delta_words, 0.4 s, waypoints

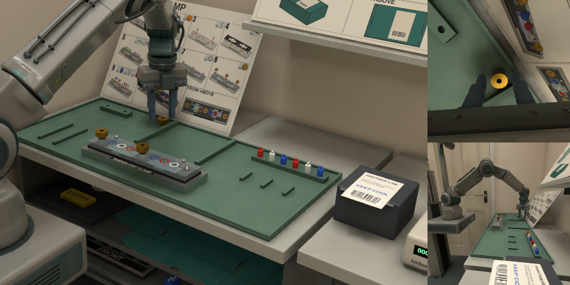R -102 585 1435, 0 100 0, 91 0 41, 40. Camera 620, 2 42 91, 100 -4 0

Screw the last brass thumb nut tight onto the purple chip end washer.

R down 7 ccw 1
